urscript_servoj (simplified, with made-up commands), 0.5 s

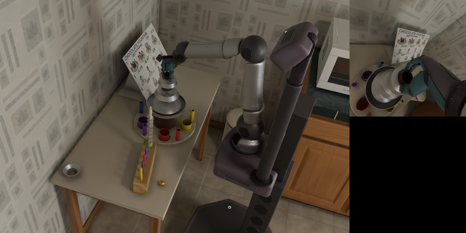R joints 9 11 -5 106 -27 32 45, 528 -149 318, 1 0 -100, 77 -64 1, 50, tips 15 13 125, 23 77 126, 6 77 125, -10 43 56, -22 42 51. Torso joints 679. Base. Camera -116 1192 1398, 30 -68 -67, -89 -46 7
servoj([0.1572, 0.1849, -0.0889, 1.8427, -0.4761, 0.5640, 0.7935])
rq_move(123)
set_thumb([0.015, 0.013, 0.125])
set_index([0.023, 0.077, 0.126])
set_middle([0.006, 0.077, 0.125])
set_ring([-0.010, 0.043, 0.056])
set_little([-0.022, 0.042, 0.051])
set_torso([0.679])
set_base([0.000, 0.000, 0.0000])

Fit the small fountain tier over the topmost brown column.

servoj([0.1523, 0.1930, -0.0934, 1.8524, -0.4878, 0.5470, 0.8091])
rq_move(112)
set_thumb([0.015, 0.009, 0.124])
set_index([0.023, 0.081, 0.126])
set_middle([0.006, 0.081, 0.126])
set_ring([-0.011, 0.042, 0.056])
set_little([-0.021, 0.042, 0.051])
